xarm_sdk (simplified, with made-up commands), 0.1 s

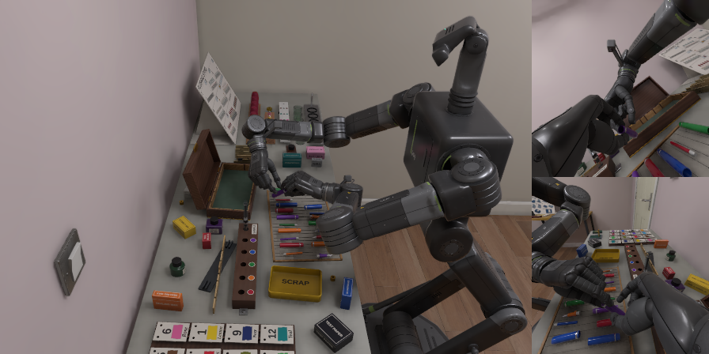R 464 -157 106, -56 22 -80, 36 93 1, 11, tips 15 29 124, 15 65 126, 6 45 71, -10 39 64, -22 40 57. L 434 -144 105, 72 -27 -64, -60 23 -77, 3, tips 14 -34 124, 16 -60 126, 6 -45 63, -10 -43 56, -22 -42 51. Base. Camera 493 1087 980, 0 -83 -56, -100 -2 2
right.set_servo_cartesian([464.5, -156.5, 106.4, 179.6, -36.7, 159.3])
right.set_gripper_position(97)
right.move_thumb(15.4, 29.0, 124.1)
right.move_index(15.3, 65.3, 125.6)
right.move_middle(6.3, 44.6, 71.2)
right.move_ring(-10.2, 39.3, 64.2)
right.move_little(-22.0, 39.6, 57.2)
left.set_servo_cartesian([434.1, -144.2, 105.2, -130.0, 0.5, -110.8])
left.set_gripper_position(30)
left.move_thumb(14.4, -34.3, 124.3)
left.move_index(16.2, -60.3, 125.7)
left.move_middle(6.4, -45.1, 63.0)
left.move_ring(-10.0, -43.2, 55.8)
left.move_little(-22.0, -42.1, 51.1)
base.move(0.0, 0.0, 0.0)

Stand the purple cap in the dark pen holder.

right.set_servo_cartesian([471.2, -158.8, 116.1, 179.5, -36.7, 159.3])
right.set_gripper_position(104)
right.move_thumb(15.2, 28.8, 124.1)
right.move_index(15.8, 65.0, 125.5)
right.move_middle(6.3, 44.6, 72.8)
right.move_ring(-10.2, 40.3, 65.2)
right.move_little(-21.0, 39.9, 58.5)
left.set_servo_cartesian([434.2, -144.0, 105.2, -130.0, 0.5, -110.8])
left.set_gripper_position(0)
left.move_thumb(17.4, -44.3, 121.3)
left.move_index(17.4, -51.0, 122.9)
left.move_middle(6.4, -45.1, 62.9)
left.move_ring(-10.1, -43.5, 55.5)
left.move_little(-21.6, -42.1, 51.2)
base.move(-0.1, 0.0, 0.0)
